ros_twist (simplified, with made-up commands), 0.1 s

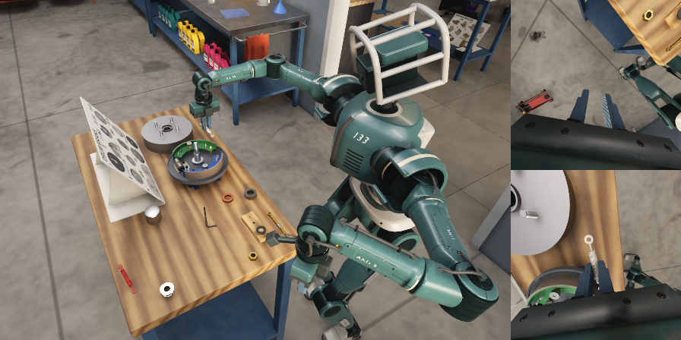R 493 -466 104, 0 0 -100, -96 -29 0, 10. L 384 359 206, -1 -1 -100, -71 -71 1, 26. Base. Camera 614 754 947, -20 -72 -67, -97 26 1

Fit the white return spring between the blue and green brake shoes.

right_twist: {linear: {x: 0.009, y: 0.225, z: 0.085}, angular: {x: -0.02, y: -0.01, z: -0.09}}
right_gripper: {position: 0.001}
left_twist: {linear: {x: 0.000, y: 0.000, z: 0.000}, angular: {x: 0.00, y: 0.00, z: 0.00}}
left_gripper: {position: 0.026}
cmd_vel: {linear: {x: 0.000, y: 0.000}, angular: {z: 0.00}}
